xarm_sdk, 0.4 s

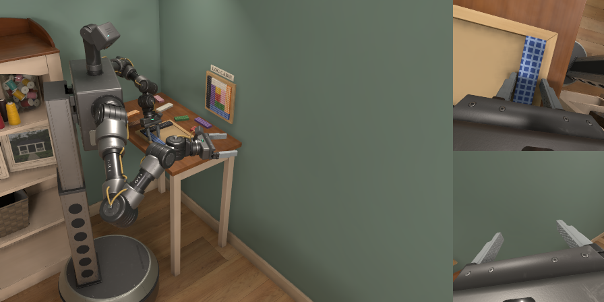R 469 -483 423, 100 -5 -7, -5 -100 -3, 110. L 349 276 32, 10 -29 -95, -94 -33 0, 48. Base. Camera -68 -1647 1224, 35 76 -54, 93 -37 7
right.set_servo_cartesian([468.6, -483.1, 423.1, -157.3, -85.7, -25.4])
right.set_gripper_position(850)
left.set_servo_cartesian([348.9, 275.8, 32.4, 180.0, -18.1, -70.5])
left.set_gripper_position(374)
base.move(0.0, 0.0, 0.0)

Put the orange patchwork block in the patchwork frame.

right.set_servo_cartesian([468.7, -483.5, 422.9, -156.9, -85.6, -25.8])
left.set_servo_cartesian([336.0, 325.2, 73.0, 180.0, -18.4, -55.7])
left.set_gripper_position(397)
